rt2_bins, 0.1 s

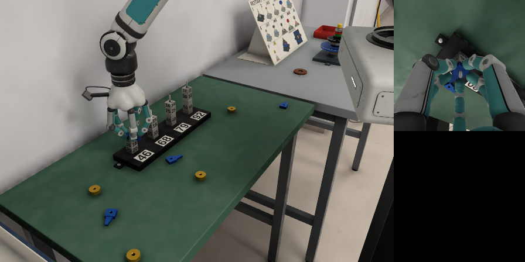R 668 -25 84, 0 0 -100, -60 -80 0, 27, tips 0 -21 146, 21 -6 146, 12 17 146, -13 19 146, -21 -8 146. Base. Camera 295 741 599, 20 -83 -53, -97 -22 -2

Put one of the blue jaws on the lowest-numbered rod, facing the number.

0 126 137 138 128 128 128 181 128 128 128 130 127 128 129 129 128 128 129 128 128 128 128 128 128 128
